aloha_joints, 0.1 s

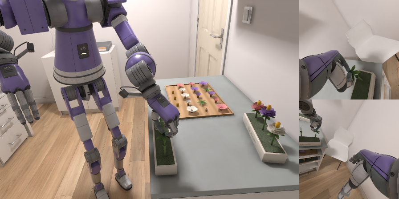R joints 1 96 -2 136 49 -53 63, 379 -302 273, 0 0 -100, 100 0 0, 96, tips 15 -12 123, 21 106 124, 4 106 125, -13 107 122. L joints 60 1 -42 62 0 -73 48, 619 27 139, 2 4 -100, -99 -17 -2, 0, tips 18 -35 106, 19 -55 108, 6 -43 68, -10 -41 60. Torso joints 507. Base. Camera 994 -301 542, -72 52 -47, 61 79 -6
[1.052, 0.011, -0.733, 1.086, 0.001, -1.266, 0.836, 0.00, 0.018, -0.035, 0.106, 0.019, -0.055, 0.108, 0.006, -0.043, 0.068, -0.010, -0.041, 0.060, 0.020, 1.678, -0.029, 2.377, 0.860, -0.932, 1.100, 1.00, 0.015, -0.012, 0.123, 0.021, 0.106, 0.124, 0.004, 0.106, 0.125, -0.013, 0.107, 0.122, 0.507, 0.000, 0.000, 0.000]

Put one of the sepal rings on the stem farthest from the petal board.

[1.051, 0.014, -0.732, 1.087, 0.002, -1.264, 0.834, 0.00, 0.018, -0.037, 0.106, 0.019, -0.053, 0.107, 0.006, -0.043, 0.068, -0.010, -0.041, 0.061, 0.020, 1.678, -0.029, 2.377, 0.860, -0.932, 1.100, 1.00, 0.015, -0.012, 0.123, 0.021, 0.106, 0.124, 0.004, 0.106, 0.125, -0.013, 0.107, 0.122, 0.507, 0.000, 0.000, 0.000]
